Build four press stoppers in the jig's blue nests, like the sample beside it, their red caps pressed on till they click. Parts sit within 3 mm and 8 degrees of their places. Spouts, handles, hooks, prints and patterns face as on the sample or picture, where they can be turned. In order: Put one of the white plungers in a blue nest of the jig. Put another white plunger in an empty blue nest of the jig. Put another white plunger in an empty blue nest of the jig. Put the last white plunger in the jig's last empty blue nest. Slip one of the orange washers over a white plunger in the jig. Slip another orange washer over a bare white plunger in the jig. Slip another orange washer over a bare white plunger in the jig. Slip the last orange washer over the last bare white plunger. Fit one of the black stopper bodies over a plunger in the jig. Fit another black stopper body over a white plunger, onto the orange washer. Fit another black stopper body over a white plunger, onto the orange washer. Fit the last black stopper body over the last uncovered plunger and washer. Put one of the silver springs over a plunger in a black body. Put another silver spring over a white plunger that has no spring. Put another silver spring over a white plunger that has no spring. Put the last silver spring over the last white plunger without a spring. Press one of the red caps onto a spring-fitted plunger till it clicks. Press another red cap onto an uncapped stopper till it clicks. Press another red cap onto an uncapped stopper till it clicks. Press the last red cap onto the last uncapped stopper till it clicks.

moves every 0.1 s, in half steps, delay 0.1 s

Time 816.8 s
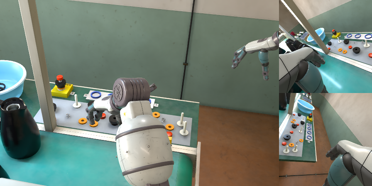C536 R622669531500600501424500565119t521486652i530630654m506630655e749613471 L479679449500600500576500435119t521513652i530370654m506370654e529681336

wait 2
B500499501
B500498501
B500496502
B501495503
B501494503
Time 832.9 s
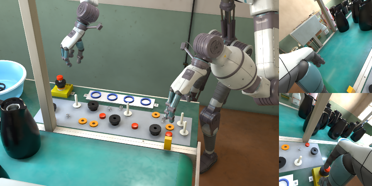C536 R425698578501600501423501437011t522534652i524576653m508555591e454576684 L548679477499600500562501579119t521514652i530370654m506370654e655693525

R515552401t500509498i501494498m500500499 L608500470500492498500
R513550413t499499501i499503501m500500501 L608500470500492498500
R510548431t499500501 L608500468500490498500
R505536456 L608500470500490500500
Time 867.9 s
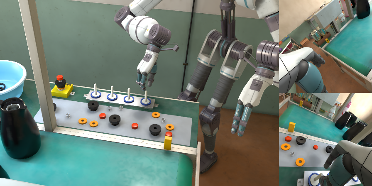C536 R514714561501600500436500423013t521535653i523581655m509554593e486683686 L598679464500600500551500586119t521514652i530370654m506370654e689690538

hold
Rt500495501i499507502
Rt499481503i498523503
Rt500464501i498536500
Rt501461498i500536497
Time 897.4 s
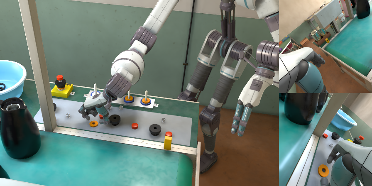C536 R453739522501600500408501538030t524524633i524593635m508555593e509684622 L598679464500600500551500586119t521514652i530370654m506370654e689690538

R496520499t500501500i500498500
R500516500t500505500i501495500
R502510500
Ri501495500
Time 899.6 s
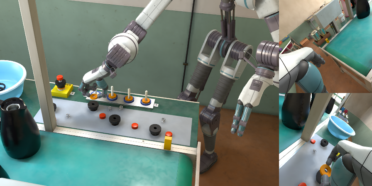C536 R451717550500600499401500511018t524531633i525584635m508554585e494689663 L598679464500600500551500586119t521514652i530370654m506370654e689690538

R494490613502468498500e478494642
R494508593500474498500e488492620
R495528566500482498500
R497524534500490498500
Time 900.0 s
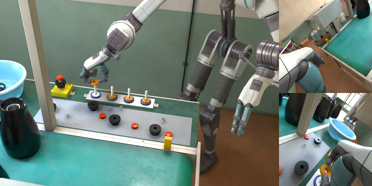C536 R450717572500600500400500490018t524531633i525584635m508554585e492688688 L598679464500600500551500586119t521514652i530370654m506370654e689690538

hold
R500500500
hold
hold
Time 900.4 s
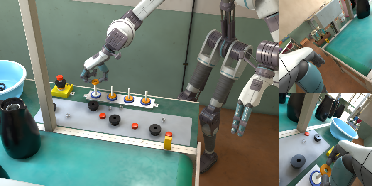C536 R449719574501600500401501487018t524531633i525583635m508554585e492688690 L598679464500600500551500586119t521514652i530370654m506370654e689690538

R500506502
R500512502
R500516502
R500516500
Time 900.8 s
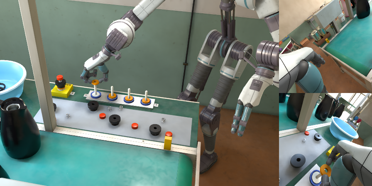C536 R449720575501600500401501487018t524531633i525583635m508554585e492689691 L598679464500600500551500586119t521514652i530370654m506370654e689690538

R500518500
R500520500
R500526500
R500534500
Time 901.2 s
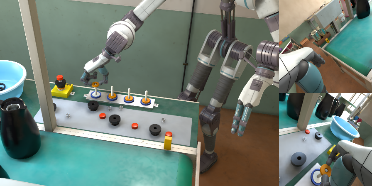C536 R449724575501600500401501487018t524531633i525584635m508554585e494690691 L598679464500600500551500586119t521514652i530370654m506370654e689690538

R502540500
R502542500
R500540500e507504505
R500536500e505502505
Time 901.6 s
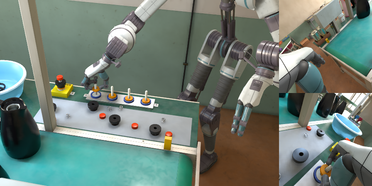C536 R449732575501600500401501487018t524531633i525584635m508554585e496691691 L598679464500600500551500586119t521514652i530370654m506370654e689690538

R500530500
R500524500
Rt500501500i500499500
Rt500499500i500501500
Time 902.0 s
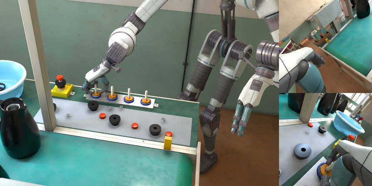C536 R449737575501600500401501487018t524531634i525584635m508554585e497692692 L598679464500600500551500586119t521514652i530370654m506370654e689690538

hold
R500502500t500499500i500501500
Rt500498500i500502500
Rt500496500i499504500
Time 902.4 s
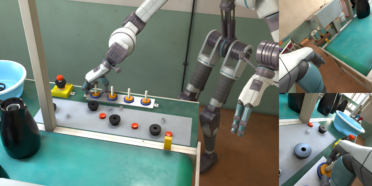C536 R449737575501600500401501487019t524530634i525585635m508554585e497692692 L598679464500600500551500586119t521514652i530370654m506370654e689690538

Rt500492500i499509500m500500502
Rt500495501i499510501m500500505
Rt500497500i499509501m500500506
Ri499506501m500500505
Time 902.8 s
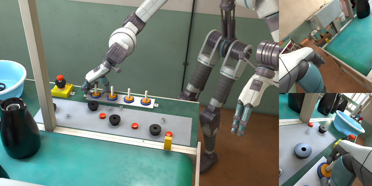C536 R450738575501600500401501487030t524523634i525593635m508554589e497692692 L598679464500600500551500586119t521514652i530370654m506370654e689690538

R498498500i499500500
R500496500t500501500i500497500
Rm500500501
hold
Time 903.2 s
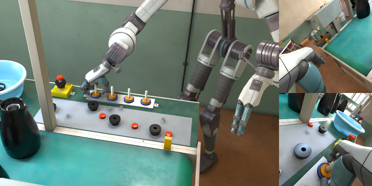C536 R449737575501600500401501487031t524523634i524594635m508554592e497692692 L598679464500600500551500586119t521514652i530370654m506370654e689690538

Ri500499500
hold
R500496500
R500474500
R498448500
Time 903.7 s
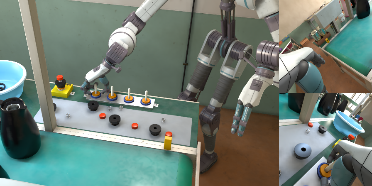C536 R449735575501600500401501487029t524524634i524593635m508554593e496692692 L598679464500600500551500586119t521514652i530370654m506370654e689690538

R498422500e476482495
R500412500e473478493
R500416500e475480491
R500436500e482484490
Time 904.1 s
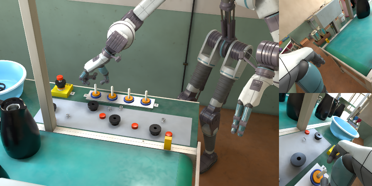C536 R449718575500600500401500487029t524524634i524593635m508554593e492688691 L598679464500600500551500586119t521514652i530370654m506370654e689690538

R500466500
R500488500
hold
hold
hold
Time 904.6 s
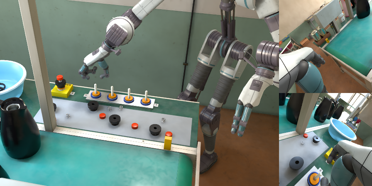C536 R449714575501600500401501487029t524524634i524593635m508554593e490687690 L598679464500600500551500586119t521514652i530370654m506370654e689690538

Rt500497504i500504506m500500505
Rt500488514i502515516m499507527
Rt501475519i506528518m498535553
Rt500469514i506527512m499565554
Rt500475505i507519503m498565534
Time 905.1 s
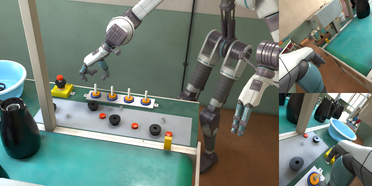C536 R449714575501600500401501487066t525506651i527616654m506570634e490687690 L598679464500600500551500586119t521514652i530370654m506370654e689690538

Rt497487500i505507500m503539511
Rt497494499i503503499m503520500
hold
R496498497t499502501i500498501m501500499
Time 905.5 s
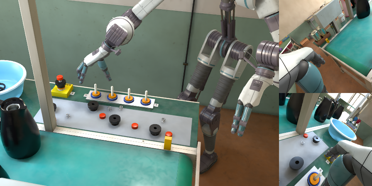C536 R449714575501600500401501487119t522487652i533628654m508626655e490687690 L598679464500600500551500586119t521514652i530370654m506370654e689690538

R476494485t500506501i500494500m500493499
R453490470t500510502i500490501m500489500
R429496455t500512501i500490500m500489500
R415508446t500511500i501490500m500489500e476478444
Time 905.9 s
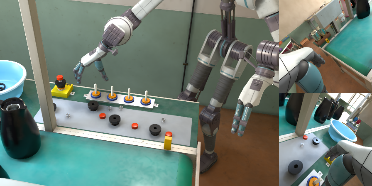C536 R443712570501600500401501487107t522493653i533620655m509620655e488685683 L598679464500600500551500586119t521514652i530370654m506370654e689690538

R407516443500498502500i500490500m500489500e475476440
R407518443t500503499i500489500m500489500e479476439
R409524445t499505500i500489500m500489500e484478436
R409524445t500508500i500489500m500490500e485476432
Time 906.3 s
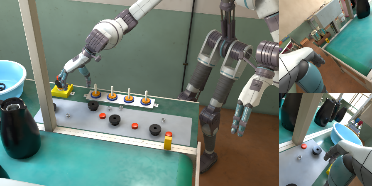C536 R424716558501600501401501486084t522503653i533607655m509606655e483679669 L598679464500600500551500586119t521514652i530370654m506370654e689690538

R411530444498498502500t500510500i500496500m500495500e488474428
R413534446t500510500i500496500m500497500e492472427
R427536455t500499500i500499500e496474436
R449536470t500501500i500496500m500496500
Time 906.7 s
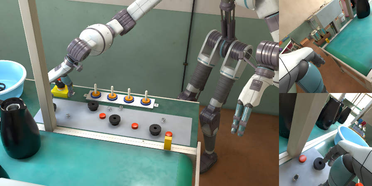C536 R405722547502600501401502485065t521514654i533600655m509599655e481673653 L598679464500600500551500586119t521514652i530370654m506370654e689690538

R473524484i500499500m500499500
Rt500504500i500499500
Rt500505500
Rt500505500
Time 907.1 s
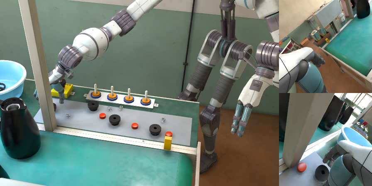C536 R400726544501600500401501485063t522514654i533598655m509597655e482672650 L598679464500600500551500586119t521514652i530370654m506370654e689690538

R500502500i500498500m500498500
R494512499i500500499m501500500
R490522498i500500499m500501500
R492528498i500501500m500501500
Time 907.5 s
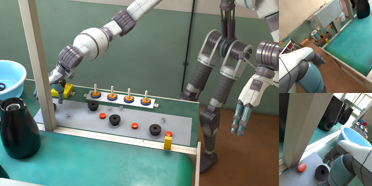C536 R400728544501600500401501485058t522518654i533597654m509597655e482672649 L598679464500600500551500586119t521514652i530370654m506370654e689690538

R496528501t500502500i500499501m500498500
R500522502t500505500i500496501m500495500
R502514502i500495500m500495500
Rt500505500i500494500m500499500
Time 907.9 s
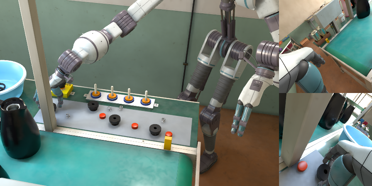C536 R399733544501600500401501485054t522521654i533595655m509595655e483673648 L598679464500600500551500586119t521514652i530370654m506370654e689690538

Rt500504500i500494500m500501500
Rt500504500i500499500
Rt500500499i500499500m500499500
Rt500505499i500496499m500496499
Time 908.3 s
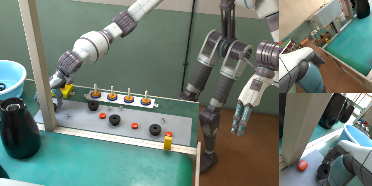C536 R399733544501600500401501485049t522524654i534592655m509595655e483673648 L598679464500600500551500586119t521514652i530370654m506370654e689690538

R500496500t501510498i499493499m500494499
R511476506t501514497i499492498m500493498
R526454515t501514498
R545440529t501514498i499492499m500494499
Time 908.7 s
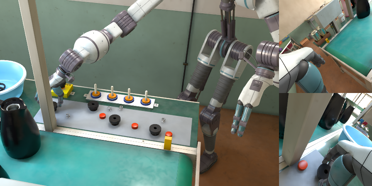C536 R402729545500600500401500485046t522525653i534591654m509592654e483674652 L598679464500600500551500586119t521514652i530370654m506370654e689690538

R564438537e495516566
R575442543e498516571
R581450547e503516568
R582454547500498498500
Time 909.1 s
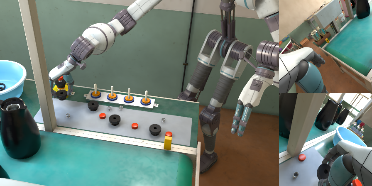C536 R416716554499600499401499485046t522525653i534591655m509592654e482678666 L598679464500600500551500586119t521514652i530370654m506370654e689690538

R584460549
R586464550
R588468550e510512553
R590476550
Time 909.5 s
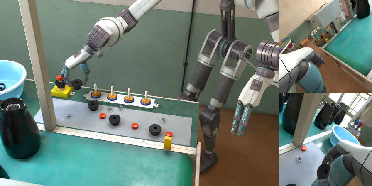C536 R434709564499600499401499485046t522525653i534591655m509592654e485682679 L598679464500600500551500586119t521514652i530370654m506370654e689690538

R586488550
R571508541503498496500
R549522528
R526520513
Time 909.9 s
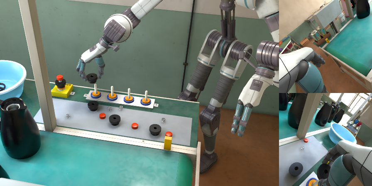C536 R449709573500600499401500484046t522525653i534591655m509592654e489686689 L598679464500600500551500586119t521514652i530370654m506370654e689690538

R509508504
R500500500
hold
hold
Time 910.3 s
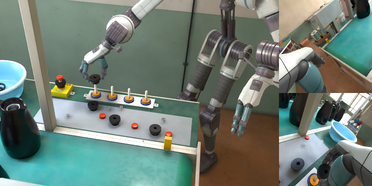C536 R450710574501600500401501484046t522525653i534591655m509592654e490686689 L598679464500600500551500586119t521514652i530370654m506370654e689690538

R498504500
R498510500
R500516500
R500518500e501500504
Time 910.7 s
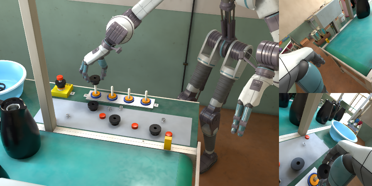C536 R450712574501600500401501484046t522525653i534591655m509592654e490687689 L598679464500600500551500586119t521514652i530370654m506370654e689690538

R500522500e501502506
R500528500e505504505
R500542500e511510506
R500548500e513510507
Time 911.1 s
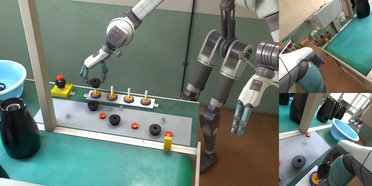C536 R450718574501600500401501484046t522525653i534591655m509592654e491687690 L598679464500600500551500586119t521514652i530370654m506370654e689690538

R502548500
R500538500
R500530500
R502524500t501510499i500494499m499495499
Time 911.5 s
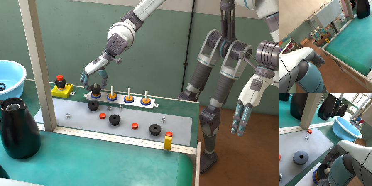C536 R450727574501600500401501484046t522525653i534591655m509592654e494690691 L598679464500600500551500586119t521514652i530370654m506370654e689690538

R502514500t500503500i500498500m500498500
Rt501500500i500501500m500501500
Rt500499500
Ri500501500m500501500
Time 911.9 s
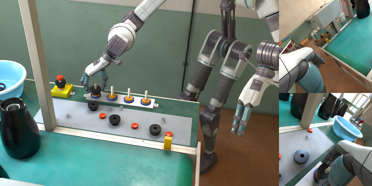C536 R450728574500600500401500484049t522524653i534592655m509594654e494690692 L598679464500600500551500586119t521514652i530370654m506370654e689690538

Rt500499500i500501500m500501500
Rt500497500i500503500m500503500
Rt500494500i500507500m500506500
Ri500505500m500505500
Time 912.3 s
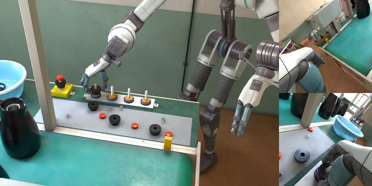C536 R450729574501600500401501484055t521521653i534595655m509597654e494690692 L598679464500600500551500586119t521514652i530370654m506370654e689690538

Rt500497500m500502500
R498498500m500499500
R498494500
R500490500
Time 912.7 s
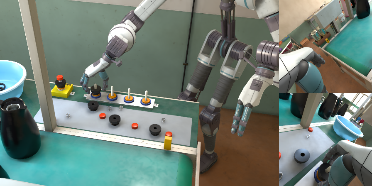C536 R450728574501600500401501484060t521518653i534598655m509598654e494690692 L598679464500600500551500586119t521514652i530370654m506370654e689690538

R502492500
hold
R500500500
hold
R500496500
R500474498
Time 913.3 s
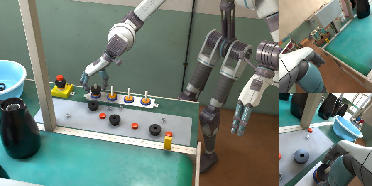C536 R450727574501600500401501484060t521518653i534598655m509598654e494690691 L598679464500600500551500586119t521514652i530370654m506370654e689690538

R500452490
R500450457e483488452
R502468427e485492422
R502498409e496500407
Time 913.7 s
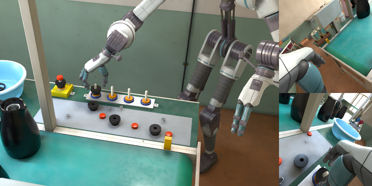C536 R450719568501600500401501484060t521518653i534598655m509598654e491688682 L598679464500600500551500586119t521514652i530370654m506370654e689690538

R502526409e507506412
R502538427e513508433
R501538453500502502500e512506458
R500528480
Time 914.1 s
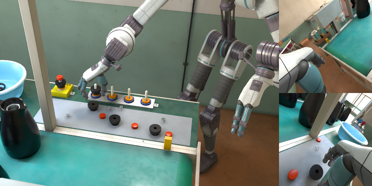C536 R451724551501600501401501484060t521518653i534598655m509598654e493689667 L598679464500600500551500586119t521514652i530370654m506370654e689690538

hold
hold
hold
R494512501
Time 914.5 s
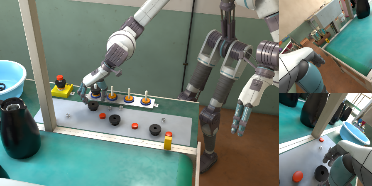C536 R451726550500600500401501485060t521518653i534598655m509598654e494689667 L598679464500600500551500586119t521514652i530370654m506370654e689690538

R490522498
R492532498
R498530500t500502500i500498500m500498500
R500524500t500505500i500494500m500495500
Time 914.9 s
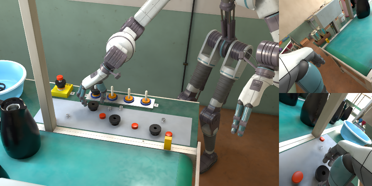C536 R449731549501600501401501485060t521518653i534598655m509598654e495691667 L598679464500600500551500586119t521514652i530370654m506370654e689690538

R500512500t500505500m500495500
R500504500t500505500i500494500m500495500
Rt500504500i500494500m500501500
Rt500499500i500494500m500501500
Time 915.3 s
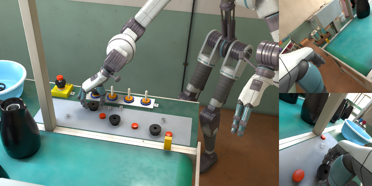C536 R449733550500600500401500485049t522523653i534591655m509593654e496691667 L598679464500600500551500586119t521514652i530370654m506370654e689690538

Rt500502500i500498500m500499500
Rt501508499i499497499m500495499
R502496500t501515498i499495499m500492499
R509476508500496500500t501515497i499493498m500493498
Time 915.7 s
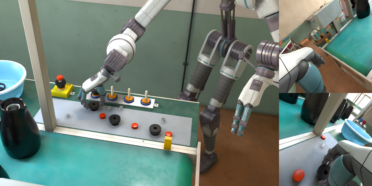C536 R449733550500600500401500485047t521523653i534590655m509592654e496691667 L598679464500600500551500586119t521514652i530370654m506370654e689690538

R517450518500490500500t501515497i499491498m500493498
R531428531500484500500m500492498e477484542
R543418539500480500500
R550418547500476498500
